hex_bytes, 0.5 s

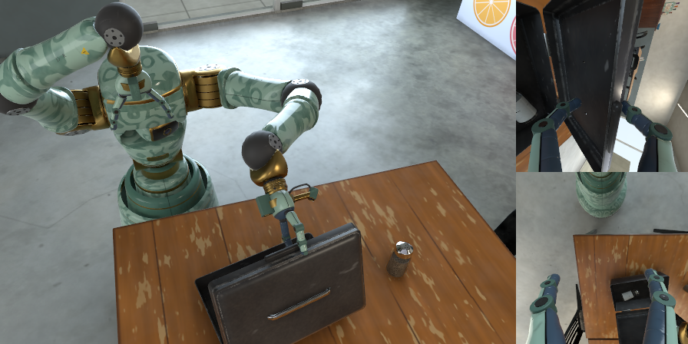R -203 474 587, 0 100 0, 95 0 32, 83, tips 0 -50 96, 0 49 97. L 61 558 370, 32 45 -83, 19 -89 -40, 38, tips 0 23 96, 0 -26 97. Camera 1509, 0 72 70, 100 0 0

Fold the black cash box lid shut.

7FF7FF8008008008000008008008008008008007E54A861B9438007E37EA8008387FF800800800
